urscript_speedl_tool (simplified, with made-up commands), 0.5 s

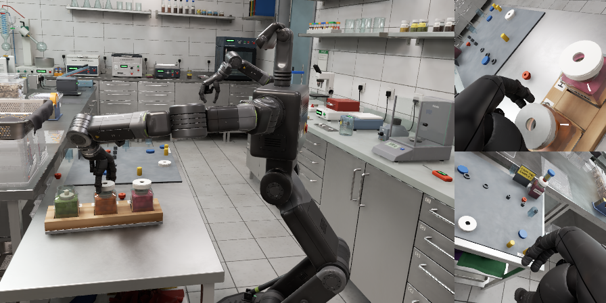R -71 282 1959, 0 100 0, -100 0 6, 30, tips 15 25 125, 24 69 126, 6 69 125, -10 40 66, -21 39 60. L -364 455 1203, 0 100 -1, -12 -1 -99, 73, tips 15 -3 125, 24 -91 126, 7 -90 126, -10 -40 65, -21 -39 60. Base. Camera 585, 1 26 96, 100 -5 0

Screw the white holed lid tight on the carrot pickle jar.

right: speedl(in_tool([0.001, -0.003, -0.001, 0.00, 0.00, 0.00]), a=5)
right: rq_move(175)
right: set_thumb([0.000, 0.000, 0.000])
right: set_index([0.000, 0.000, 0.000])
right: set_middle([0.000, 0.000, 0.000])
right: set_ring([0.000, 0.000, 0.000])
right: set_little([0.000, 0.000, 0.000])
left: speedl(in_tool([0.002, 0.003, 0.000, -0.01, 0.00, -1.68]), a=5)
left: rq_move(62)
left: set_thumb([0.000, 0.000, 0.000])
left: set_index([0.000, 0.000, 0.000])
left: set_middle([0.000, 0.000, 0.000])
left: set_ring([0.000, 0.000, 0.000])
left: set_little([0.000, 0.000, 0.000])
set_base([0.000, 0.000, 0.000])
